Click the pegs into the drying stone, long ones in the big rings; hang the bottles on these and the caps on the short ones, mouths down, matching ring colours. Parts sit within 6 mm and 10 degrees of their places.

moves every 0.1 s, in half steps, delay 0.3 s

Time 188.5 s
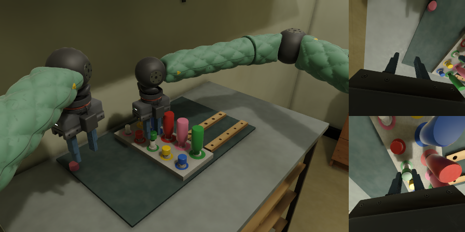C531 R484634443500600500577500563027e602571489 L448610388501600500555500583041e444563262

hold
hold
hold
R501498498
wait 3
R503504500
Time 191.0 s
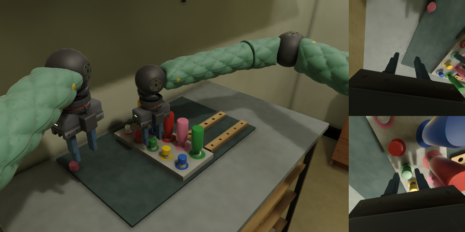C531 R484638443500600500578500563041e602574489 L447611390501600500555499583041e444563263

R503408500e493462492 L451554574500500503500
R503426500e489474491 L451552574
R503448500 L453554575
R503466500 L452552572
R503482500 L462552560
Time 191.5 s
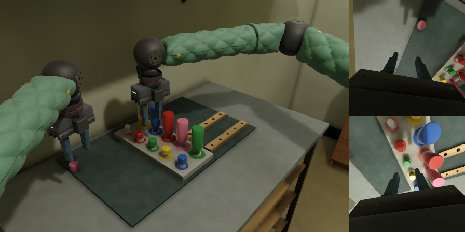C531 R483618443500600500577500563041e602563488 L436623406501600500555500583046e443568279

R503490500 L475546541
L488534518
L497522507
R503496500 L503508500
L503502500
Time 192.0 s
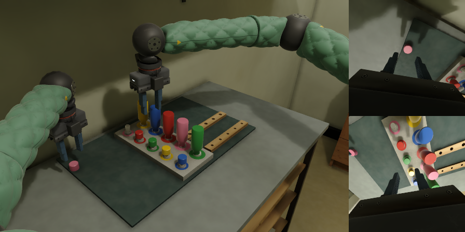C531 R483610443500600500577500563041e602559487 L425637422500600500555500583046e444574296

L503500500
Le503500518
hold
hold
hold
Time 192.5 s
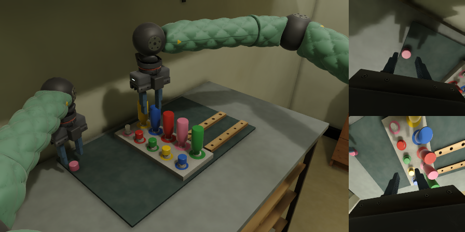C531 R483610443500600500577500563041e602559487 L424641423500600500555500583046e444576297

hold
hold
L501496498
hold
hold
hold
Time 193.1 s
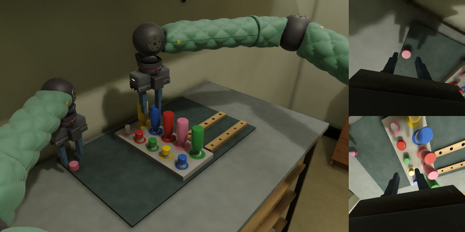C531 R483610443500600500577500563041e602560487 L424641423500600500555500583046e444575297

L503504500
L503514500
L501524498
L501528498
L503524497
L504516498
